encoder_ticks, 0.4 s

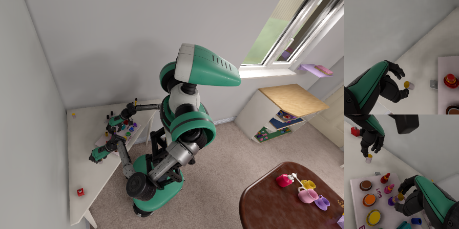R joints -16 14 -16 122 2 -62 13, 371 -133 78, 2 4 -100, 99 16 3, 31, tips 15 24 125, 24 70 125, 6 70 125, -10 42 64, -21 39 58. L joints 54 32 -93 101 13 -74 95, 445 62 62, 3 1 -100, -99 -16 -3, 35, tips 15 -22 124, 24 -72 125, 7 -72 126, -10 -40 66, -21 -39 59. Torso joints 355. Base. Camera 292 571 1019, -28 -66 -70, -96 16 23
1864,2209,1870,3434,2070,1340,2196,31,15,24,125,24,70,125,6,70,125,-10,42,64,-21,39,58,2663,2417,993,3194,2199,1204,3125,35,15,-22,124,24,-72,125,7,-72,126,-10,-40,66,-21,-39,59,355,0,0,2048

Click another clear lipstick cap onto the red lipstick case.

1887,2204,1862,3461,2056,1271,2195,32,15,23,125,23,71,125,6,70,125,-10,41,65,-21,39,60,2663,2417,993,3194,2199,1204,3125,34,15,-22,125,24,-72,126,7,-72,126,-10,-40,65,-21,-39,59,355,0,0,2048
